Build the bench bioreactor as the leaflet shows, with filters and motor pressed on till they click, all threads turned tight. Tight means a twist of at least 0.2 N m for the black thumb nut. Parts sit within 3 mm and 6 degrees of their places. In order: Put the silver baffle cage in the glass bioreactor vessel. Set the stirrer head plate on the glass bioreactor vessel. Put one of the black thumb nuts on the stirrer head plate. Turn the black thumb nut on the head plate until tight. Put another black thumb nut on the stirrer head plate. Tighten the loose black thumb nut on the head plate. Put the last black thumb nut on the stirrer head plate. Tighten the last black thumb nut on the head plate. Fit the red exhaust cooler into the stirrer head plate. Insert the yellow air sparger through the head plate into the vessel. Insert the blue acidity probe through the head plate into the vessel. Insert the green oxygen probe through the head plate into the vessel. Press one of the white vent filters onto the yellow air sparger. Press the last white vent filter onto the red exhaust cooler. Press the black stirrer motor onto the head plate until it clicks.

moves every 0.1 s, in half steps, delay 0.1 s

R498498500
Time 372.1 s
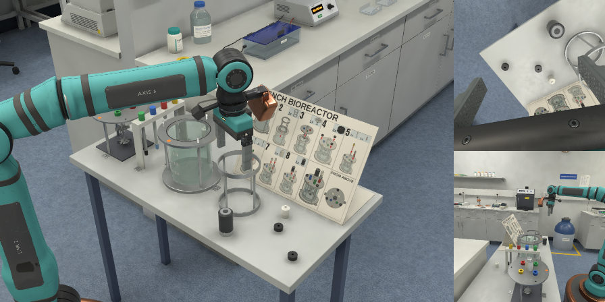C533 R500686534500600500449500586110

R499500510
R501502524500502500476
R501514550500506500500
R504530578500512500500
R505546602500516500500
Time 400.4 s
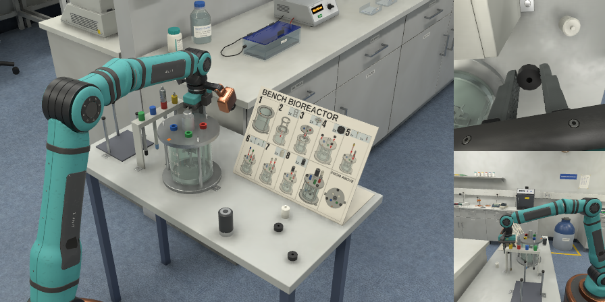C533 R471737665500600500546500589026

R501418494500358500500
R501426492500356500500
R501430490500354500500
R503434488500354500500
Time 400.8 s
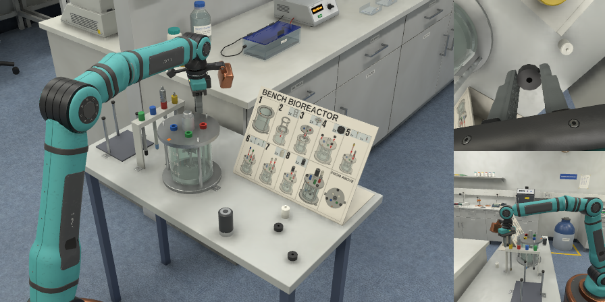C533 R471724665500600500472500596026

R502436486500354500500
R504440481500354500500
R506442477500354500500
R507444471500352500500
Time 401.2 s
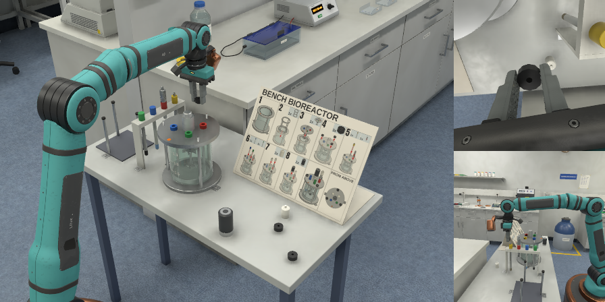C533 R472715663501600500412501547026

R508446467500352502500
R510450463500352502500
R512456459500354500500
R513464452500354500500
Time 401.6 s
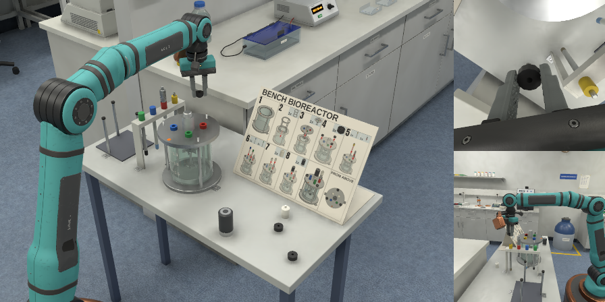C533 R473707658500600500405500469026

R514470446500354500500
R514476442500356500500
R515482438500358500500
R517492436500360500500
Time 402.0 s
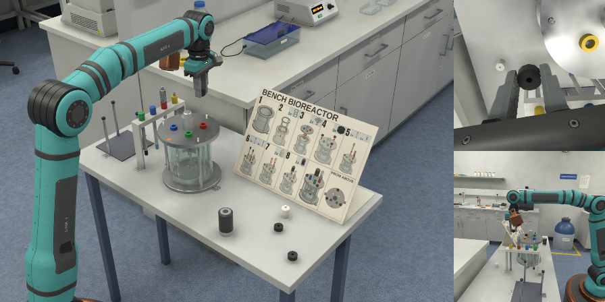C533 R475703650500600501455501411026

R517500432500360500500
R517516438500366498500
R514534446498376498500
R510542463498406498500
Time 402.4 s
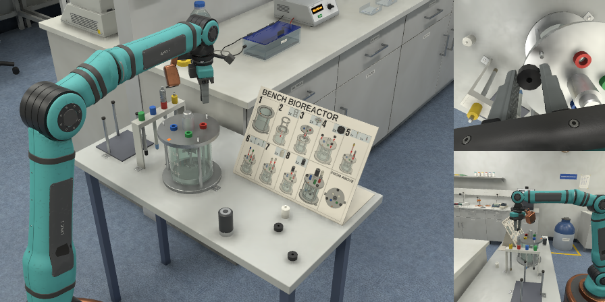C533 R478704641499600501528501404026

R506544477498440500500
R503532490500470500500
R500518496
hold
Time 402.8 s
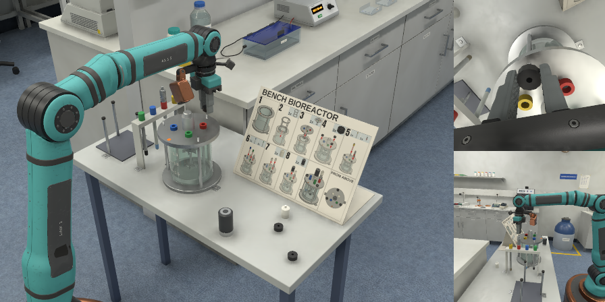C533 R479710637499600500559500419026

hold
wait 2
R498502498
R498506496
R498510496
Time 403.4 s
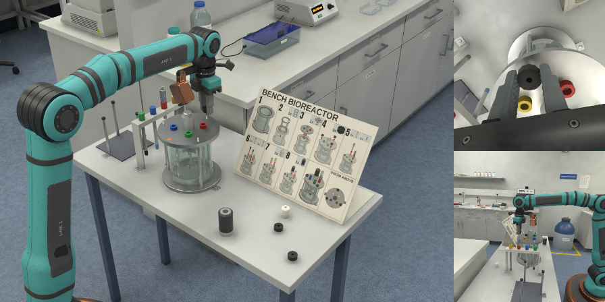C533 R479711637500600500559501420026

R500510496
R500512498
R500512498
R500512498
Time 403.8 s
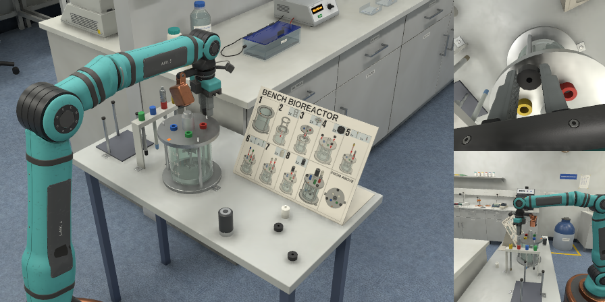C533 R479713637500600500559501420026

R500510498
R500508498
hold
R500504498
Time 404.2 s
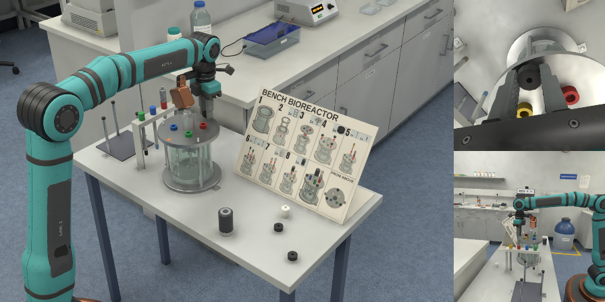C533 R479715637500600500559501420026

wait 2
R500504498500546500500
R500504498500592500500
R500504498500630500500
R500504498500646500500
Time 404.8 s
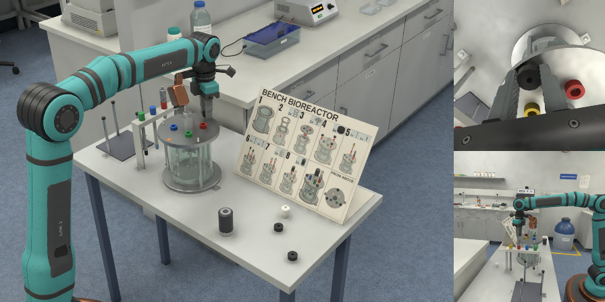C533 R479715637500600500536500407026

R500504498500650500500
R500504498500652500500
R500504498500652500500
R500506498500652500500
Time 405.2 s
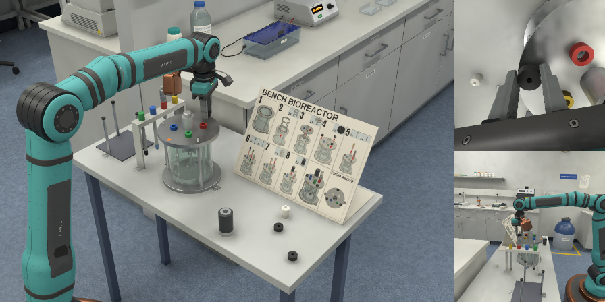C533 R479715637500600500458500409026

R500504498500652500500
R500504498500652502500
R500504498500652502500
R500504498500652502500
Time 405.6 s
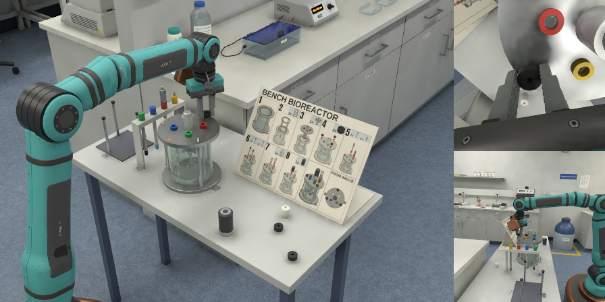C533 R479715637500600500405500469026

R500504498500654500500
R500504498500654500500
R500504498500654500500
R500504498500652500500
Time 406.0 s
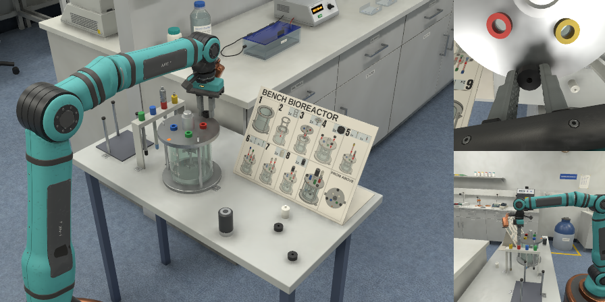C533 R479715637500600500413500549026

R502504498500652500500
R502504498500652500500
R502504498500652500500
R502502498500652500500
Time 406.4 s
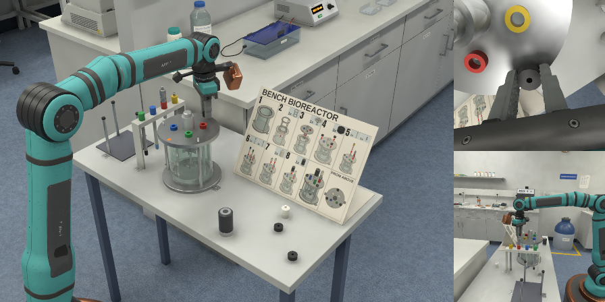C533 R479715637500600500476500597026

R502502498500652500500
R502502498500652500500
R502500498500654500500
R502500498500654500500
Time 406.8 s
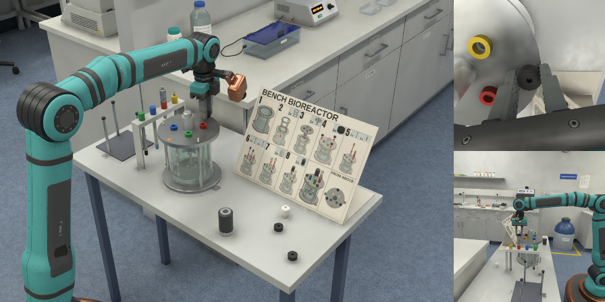C533 R479715637500600500555500584026

R502500498500654500500
R500498498500652500500
R500498498500652500500
R500498498500644500510
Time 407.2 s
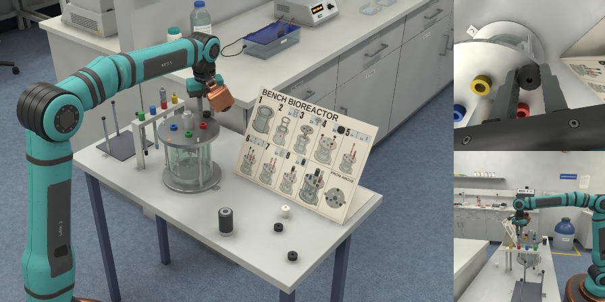C533 R479715637500600500599500516026

R502498498500606500500
R500498496500562500500
R500496496
R500496496500500500500
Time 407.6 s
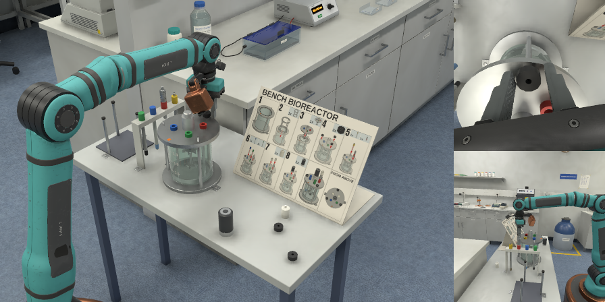C533 R479715637500600500592500461036

R500496498502456500500
R500498498502408500500
R498498498502372500500
R498498498500354500500
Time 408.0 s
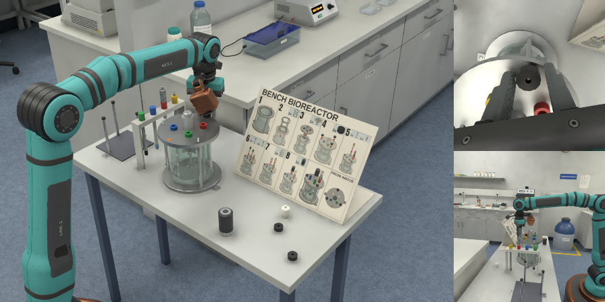C533 R479715637500600501599500486036

R500498498500350500500
R500496498500348498500
R500496496502348498500
R498496496502346498500
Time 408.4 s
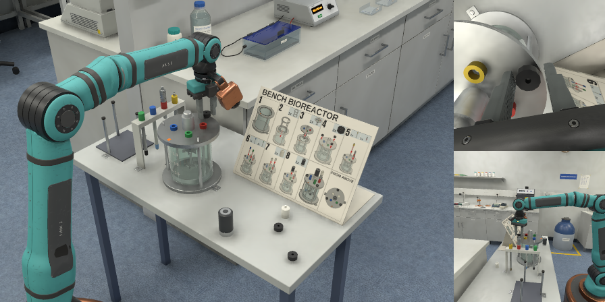C533 R479715637500600500578500562036

R498498496502346500500
R500498498500346500500
R500498498500348500500
R500496498500348500500
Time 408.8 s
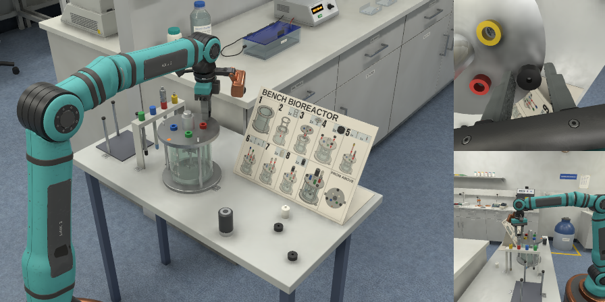C533 R479715637500600500506500600036

R500496496502348500500
R500496496502348500500
R500498496502348500500
R500498498502348500500
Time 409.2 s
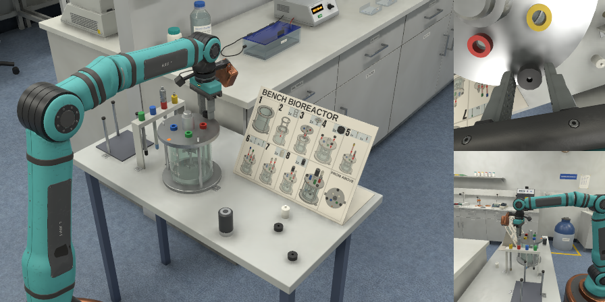C533 R479715637500600500431500572036

R500498498502346500500
R500496498502346500500
R500496496500346500500
R500496498500348500500
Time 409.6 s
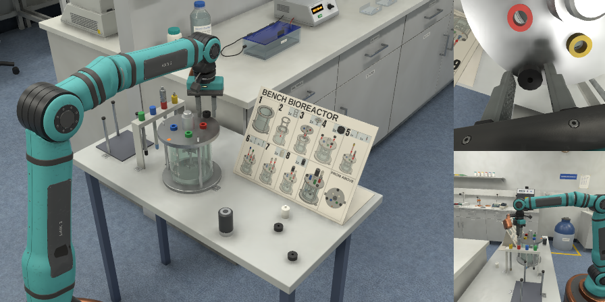C533 R479715637500600501400500497036

R500498498500348500500
R500498498500348500500
R500498498500348500500
R498498496500348500500
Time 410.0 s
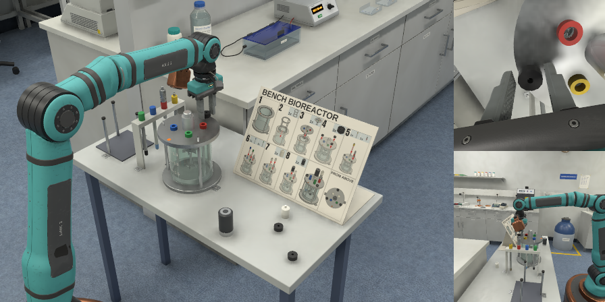C533 R479715637500600500435500424036

R498498498500346500500
R498498498500354500500
R500496498500392500500
hold
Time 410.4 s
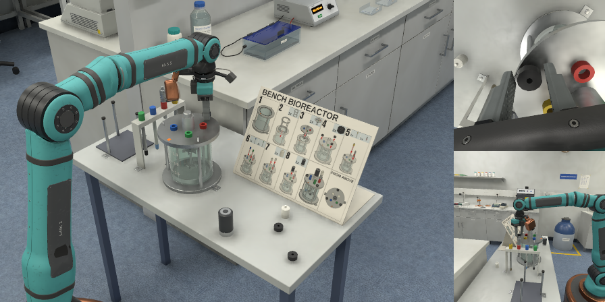C533 R479715637500600500511500401036

R500496496500476500500
R500498496500494500465
hold
hold
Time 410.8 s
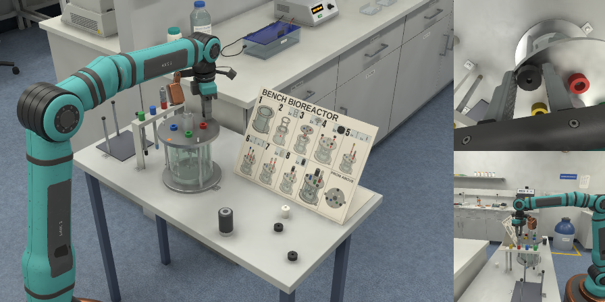C533 R479715637500600500528500404026

hold
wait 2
R500498498500546500500
R500498498500592500500
R500498498500632500500
